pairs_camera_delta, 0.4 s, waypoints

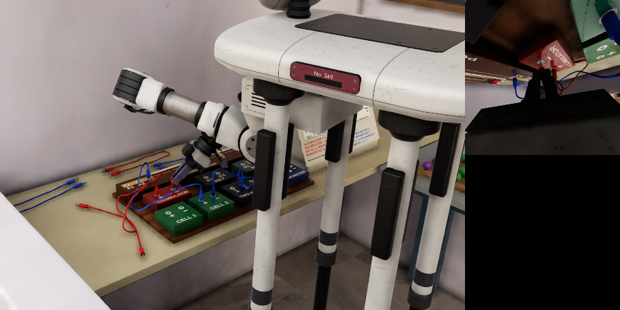R -176 73 1714, -67 73 13, 28 41 -87, 11. Base. Camera 1676, 3 -91 -42

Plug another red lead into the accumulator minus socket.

position x=+0 y=+17 z=+8 rotation rx=+0.0 ry=+0.1 rz=-0.1 grip=-11 | base forward=-1 left=+0 turn_left=+0.0
